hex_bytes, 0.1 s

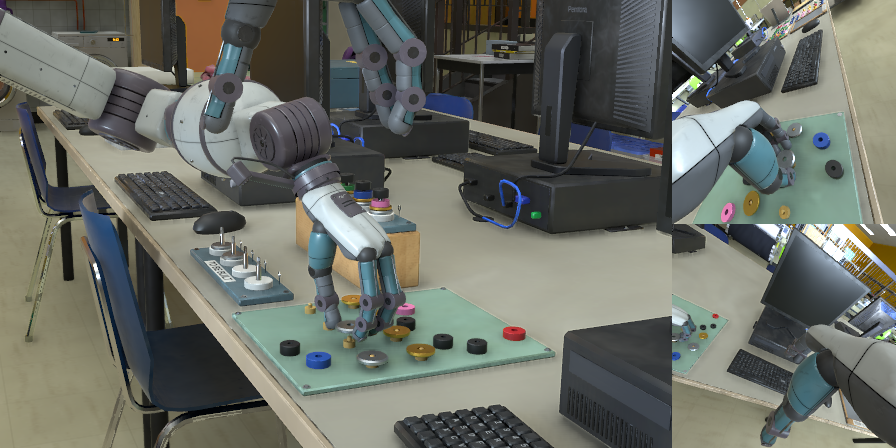R -22 86 750, 0 100 0, 98 0 20, 119, tips 21 -14 152, 30 130 154, 6 130 155. L 20 392 1131, 0 100 0, -78 0 62, 31, tips 22 -32 153, 34 -83 154, 9 -83 155. Base. Camera 428, 0 23 97, 100 -1 0

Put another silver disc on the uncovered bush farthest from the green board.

8008008008008008000008008008008008008008008008008017FF7A3800800800DD6800800800800800800800800800800800800
